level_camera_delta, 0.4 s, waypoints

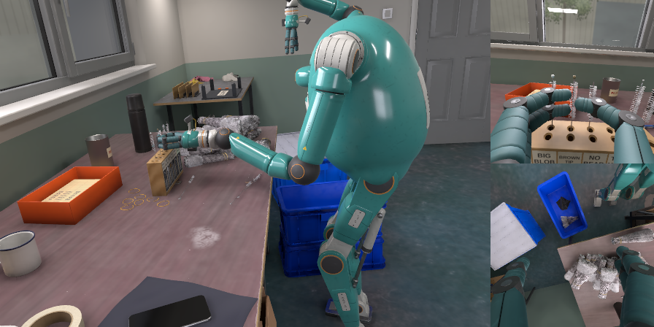R 209 132 1800, 0 100 0, -33 0 -95, 126, tips 0 -75 146, 12 74 147, -12 74 147. L -328 348 1239, -99 -5 10, 10 -1 100, 4, tips 0 12 129, 12 -9 131, -12 -9 131. Base. Camera 1273, -3 35 94, 100 8 0

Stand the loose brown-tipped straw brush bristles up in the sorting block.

R500500500 L501500500500500500513t500505500i500493500m500492500
